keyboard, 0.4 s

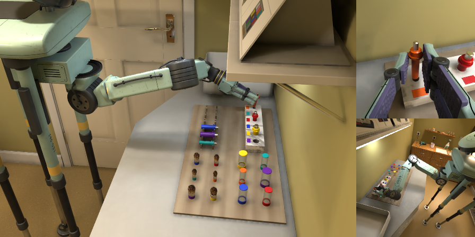R 291 773 1248, 85 39 -36, -39 0 -92, 20. Base. Camera 868, -2 57 82, 100 3 0

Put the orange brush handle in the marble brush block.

> d1 f8 s1 x8
